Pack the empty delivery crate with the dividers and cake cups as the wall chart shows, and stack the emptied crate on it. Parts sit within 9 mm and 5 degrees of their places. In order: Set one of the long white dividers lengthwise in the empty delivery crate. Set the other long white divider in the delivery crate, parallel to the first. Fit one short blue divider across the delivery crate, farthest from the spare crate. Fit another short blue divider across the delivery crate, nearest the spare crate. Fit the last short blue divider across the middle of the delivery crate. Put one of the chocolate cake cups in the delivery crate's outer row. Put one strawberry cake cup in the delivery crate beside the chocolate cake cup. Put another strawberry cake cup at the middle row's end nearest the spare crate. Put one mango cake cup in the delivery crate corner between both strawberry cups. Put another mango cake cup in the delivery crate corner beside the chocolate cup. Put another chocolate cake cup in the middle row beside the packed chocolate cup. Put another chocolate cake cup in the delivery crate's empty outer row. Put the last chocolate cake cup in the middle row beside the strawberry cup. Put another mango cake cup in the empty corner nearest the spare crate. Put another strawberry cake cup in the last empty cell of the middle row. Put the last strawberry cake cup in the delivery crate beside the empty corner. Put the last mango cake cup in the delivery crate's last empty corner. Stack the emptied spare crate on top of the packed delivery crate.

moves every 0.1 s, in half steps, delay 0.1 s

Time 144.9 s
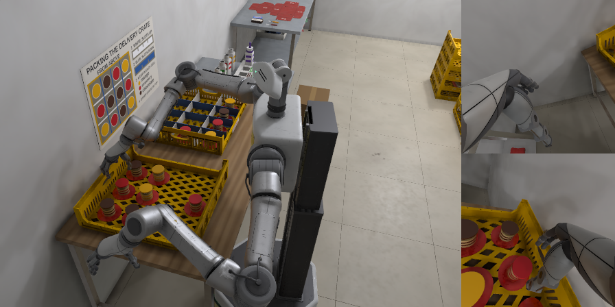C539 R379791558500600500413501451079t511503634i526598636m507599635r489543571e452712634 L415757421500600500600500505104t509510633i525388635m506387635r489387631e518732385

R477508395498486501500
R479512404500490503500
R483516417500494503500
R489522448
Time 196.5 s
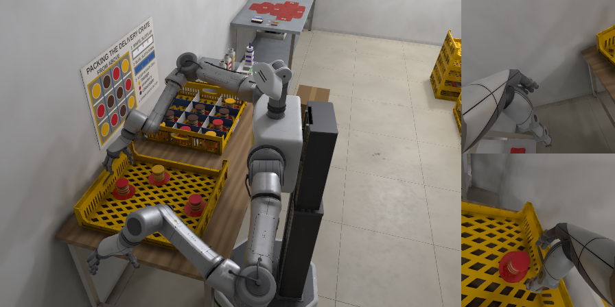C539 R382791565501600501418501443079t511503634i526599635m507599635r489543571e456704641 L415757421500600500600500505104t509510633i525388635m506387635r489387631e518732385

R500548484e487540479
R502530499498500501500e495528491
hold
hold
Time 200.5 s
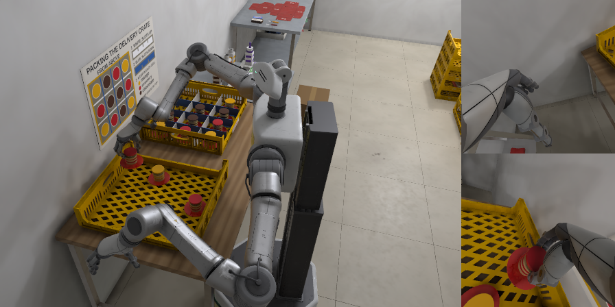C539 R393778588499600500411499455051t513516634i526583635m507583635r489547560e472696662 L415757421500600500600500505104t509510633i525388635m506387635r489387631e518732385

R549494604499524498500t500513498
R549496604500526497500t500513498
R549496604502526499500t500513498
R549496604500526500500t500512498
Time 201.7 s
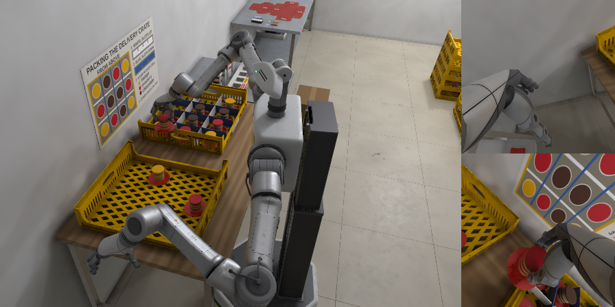C539 R423776654499600499401499511051t513516634i526583635m507582635r489547560e522691689 L415756422500600500600500505104t509510633i525388635m506387635r489387631e518732385

R546494601502526499500t500513499
R547496602502526499500t500513499
R547494602500524500500t500513498
R548494599500524500500t500513498
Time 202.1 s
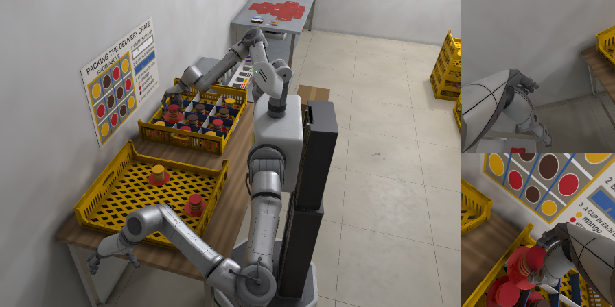C539 R432775676500600499404500529051t513516634i526583635m507582635r489547560e536689690 L415756422500600500600500505104t509510633i525388635m506387635r489387631e518732385

R548494599500526500500t500513498
R548494599502526499500t500513498
R547494602502526499500t500513499
R546494601501526502500t500513499
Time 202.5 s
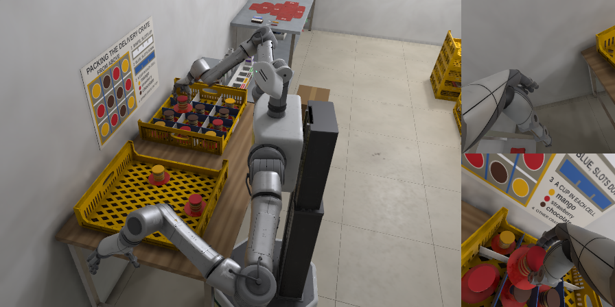C539 R442774697500600499412500547051t513516634i526583635m507582635r489547560e546687689 L415756422500600500600500505104t509510633i525388635m506387635r489387631e517732385

R548496599501526502500t500513499
R548494599502526499500t500513498
R548494599502526499500t500513498
R548494599500526500500t500513498
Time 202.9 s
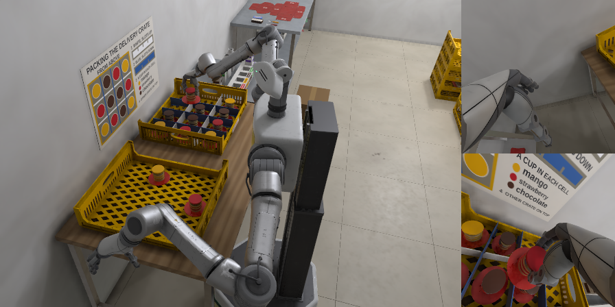C539 R452773719500600499423500563051t513516634i526583635m507583635r489547560e552686689 L415756422500600500600500505104t509510633i525388635m506387635r489387631e517732385

R548494599500524500500t500513498
R549498601503522500500t500513499
R548506599503518500500t500513499
R545524594502514499500t500513499
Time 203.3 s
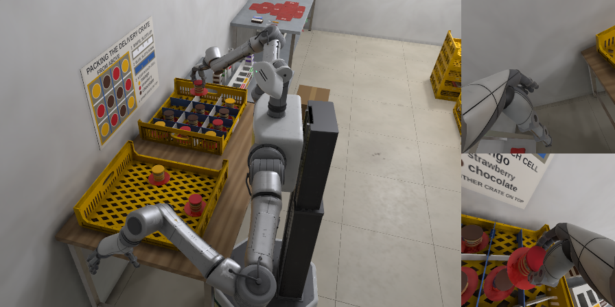C539 R461773738499600499433500574051t513516634i526583635m507582635r489547560e553685688 L415756422500600500600500505104t509510633i525388635m506387635r489387631e517732385

R540542585502512499500t500513498
R530562564503508500500t500513498
R520570541503506500500t500513498e457524509
R512560519t500513498
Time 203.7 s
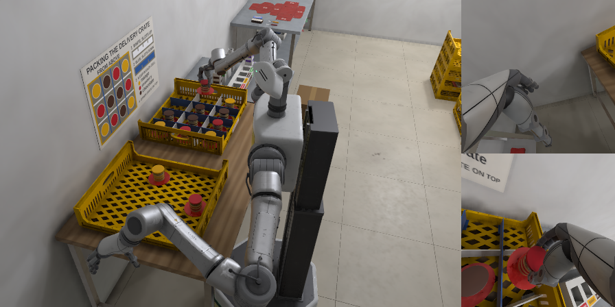C539 R469786756500600499439500579051t513516634i526583635m507583635r489547560e546690690 L415756422500600500600500505104t509510633i525388635m506387635r489387631e517732385

R501538504t500513499
R504522499t500513499
Rt500513499
R500496497t500513498
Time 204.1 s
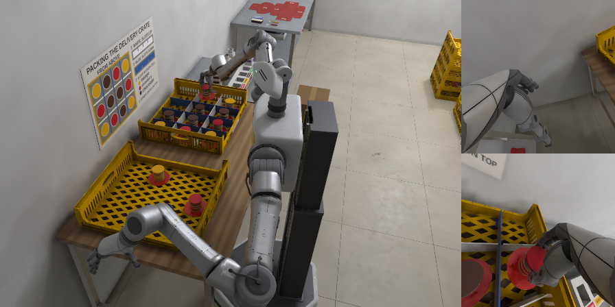C539 R469792757500600500439500579051t513516634i526583635m507582635r489547560e543692691 L415756422500600500600500505104t509510633i525388635m506387635r489387631e517732385

Rt500513498
Rt500513498
Rt500513498
R500498497t500513499
R499496496t500513499
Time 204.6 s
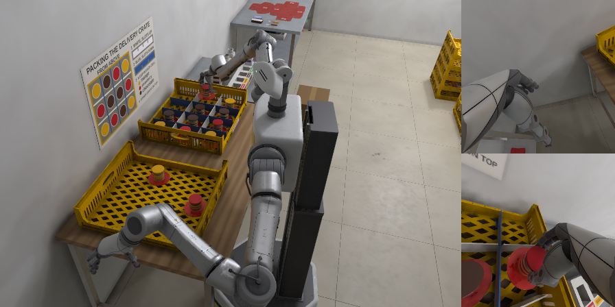C539 R469792756500600500439500579051t513516634i526583635m507583635r489547560e543692691 L415756422500600500600500505104t509510633i525388635m506387635r489387631e517732385

Rt500513499
Rt500513498
Rt500513498
Rt500513498
R505504496t500513498
R509518495t500513499
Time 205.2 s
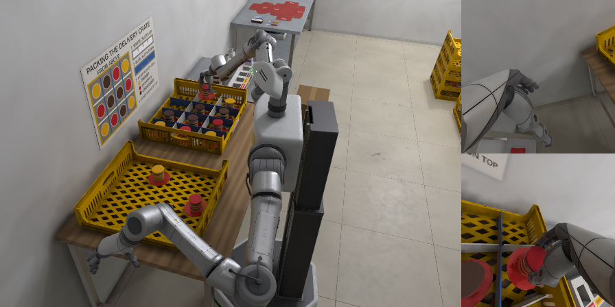C539 R468792756500600500439500579051t513516634i526583635m507583635r489547560e543692691 L415756422500600500600500505104t509510633i525388635m506387635r489387631e517732385

R510536496t500513499
R506556498498500501500t500513499
R504564499t500513498
R503554497t500513498
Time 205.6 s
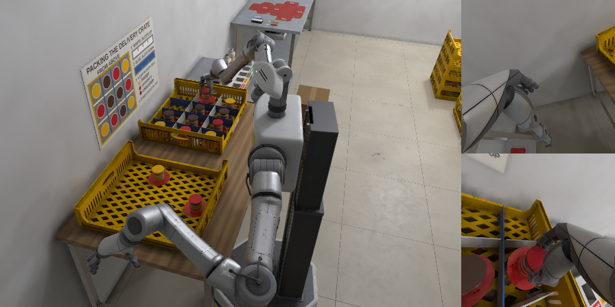C539 R470800756500600500439500579051t513516634i526583635m507583635r489547560e540696692 L415756422500600500600500505104t509510633i525388635m506387635r489387631e517732385

R503534497t500513498
R503512497t500513498
Rt500513499
Rt499513499
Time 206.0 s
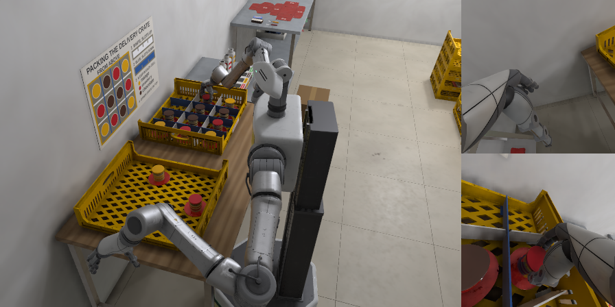C539 R470808755500600499439500579051t513516634i526583635m507583635r489547560e539702693 L415756422500600500600500505104t509510633i525388635m506387635r489387631e517732385

Rt499513499
R502498499t500508499i500496500m500496499
R502500499t500501500i500499500m500499500
Rt500499500i500501500m500501500
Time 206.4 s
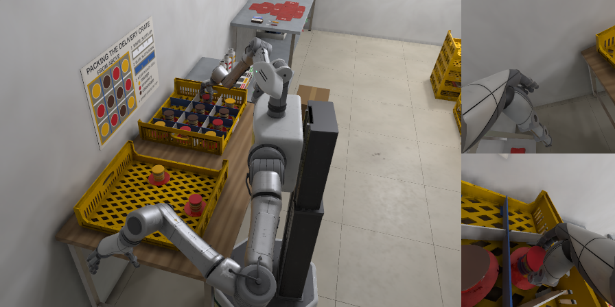C539 R470808755499600499439500579051t513515634i526583635m507583635r489547560e539702693 L415756422500600500600500505104t509510633i525388635m506387635r489387631e517732385

hold
Rt500499500i500501500m500501500
Ri500501500m500501500
R502492499t499496500i500504500m500504500
R502478499t499494500i500508500m500509500r500498504
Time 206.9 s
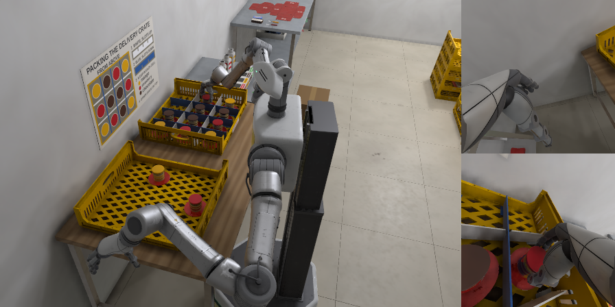C539 R470808755500600500439500579056t512513634i526585635m507585636r489547560e539702693 L415756422500600500600500505104t509510633i525388635m506387635r489387631e517732385

R502458499t499492499i500511500m500511500r500497507
R500434494t499492499i500510500m500511500r500497507
R498416483r500499506
R495408467i500503500r500500504
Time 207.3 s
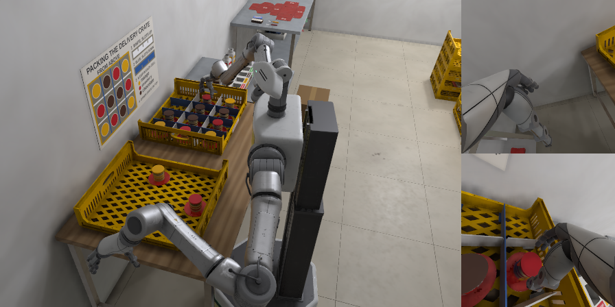C539 R469795754499600500439500579078t511504634i526597635m507598636r489543568e543693691 L415756422500600500600500505104t509510633i525388635m506387635r489387631e517732385

R491406457r500500503
R489404451
R488404450500500497500
R486402451
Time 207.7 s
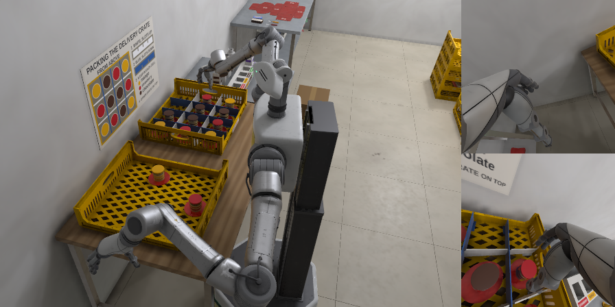C539 R467778746499600500439500579080t511503633i526598636m507599636r489543571e552687689 L415756422500600500600500505104t509510633i525388635m506387635r489387631e517732385

R487404452
R489412457500500500500
R490426464e522498494
R493446474e511504498
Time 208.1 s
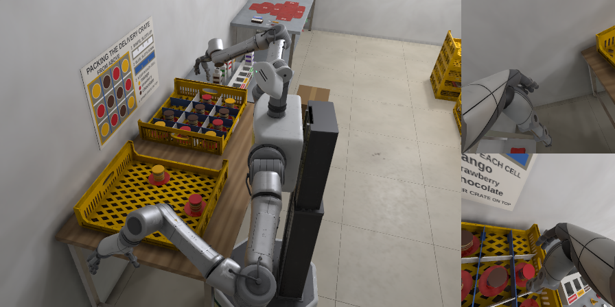C539 R464759736500600501439499580080t511503633i526598636m507599636r489543571e560683686 L415756422500600500600500505104t509510633i525388635m506387635r489387631e517732385

R497468484
R499484493
hold
hold
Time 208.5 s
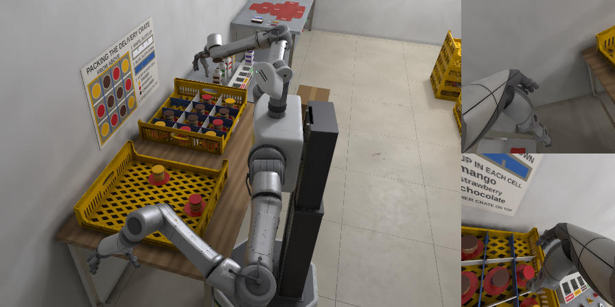C539 R463753733500600500439500580080t511503633i526598636m507599636r489543571e563684686 L415756422500600500600500505104t509510633i525388635m506387635r489387631e517732385

hold
hold
hold
R503500500
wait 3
B500499501
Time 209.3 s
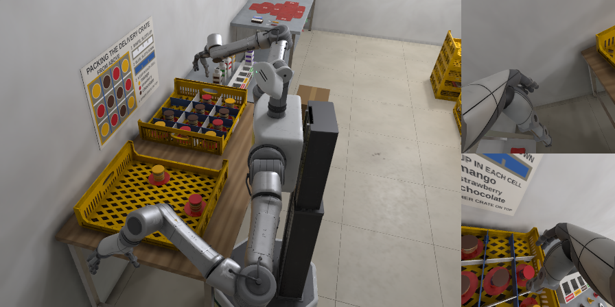C539 R464753734500600500439500579080t511503633i526598636m507599636r489543571e563684686 L415756422500600500600500505104t509510633i525388635m506387635r489387631e517732385

B498492502
B495482505
B493472508
R506504510 B491463510
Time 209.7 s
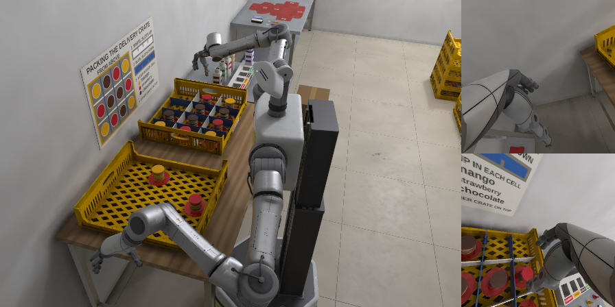C539 R463753738500600501438499579080t511503633i526598636m507599636r489543571e563684692 L419757425500600500600500507104t509510633i525388635m506387635r489387631e522732391

B488454512
B486446515
B486441517
B485437518
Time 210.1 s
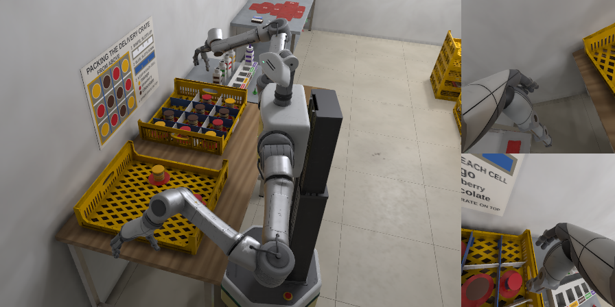C539 R463753753500600500435500576080t511503633i526598635m507599636r489543571e564684708 L430757439500600500599500510104t509510633i525388635m506387635r489387631e532732405

B484434518
B484433518
B484435518
B485437518
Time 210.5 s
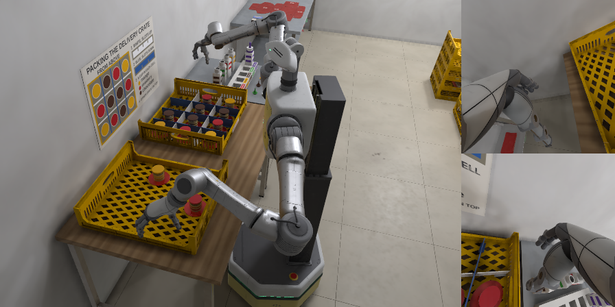C539 R461753776500600500431500573080t511503633i526598636m507599636r489543571e565684735 L445756460500600500599500516104t509510633i525388635m506387635r489387631e549732431

B486442516
B487448514
B489455513
B491464511
